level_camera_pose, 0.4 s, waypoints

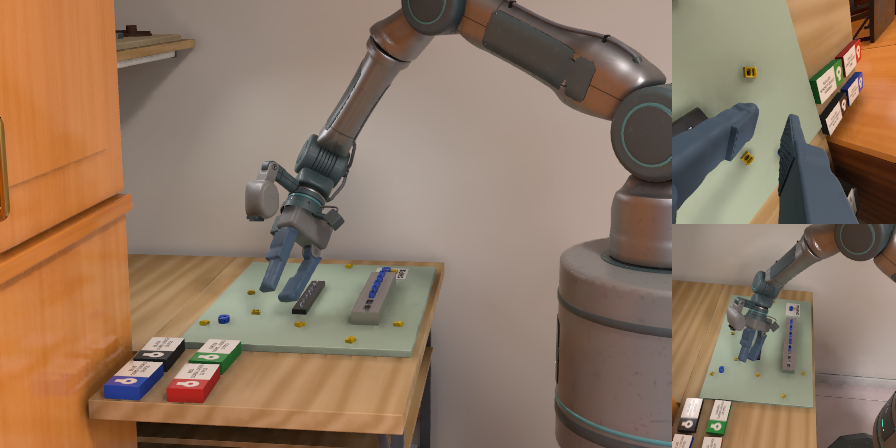R -108 467 1739, -33 71 -62, -66 -64 -38, 27. Base. Camera 536, 0 21 98, 100 1 0
R473617685467571438434436462027 B500500500

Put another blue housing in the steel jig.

R462620681490594467467466412027 B500501500
